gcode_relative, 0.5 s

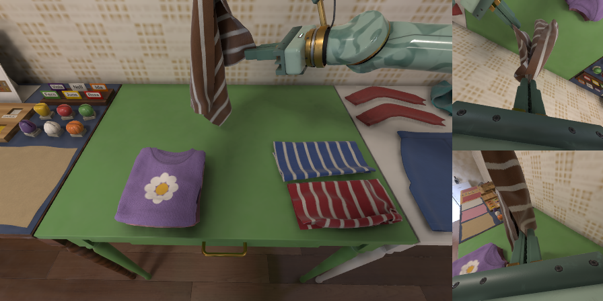R 626 -56 1092, 48 83 -30, 87 -49 5, 2. L 620 33 1280, 46 -5 -89, -18 97 -15, 2. Base. Head 0 50. Camera 169 0 1306, 64 0 -77, 0 -100 0

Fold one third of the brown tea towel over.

T1 G91 G1 X-4.2 Y-30.7 Z8.0 A-1.7 B0.5 C17.0 S1.2
T2 G91 G1 X-5.4 Y1.0 Z-10.5 A0.5 B-0.5 C-3.1 S0.0
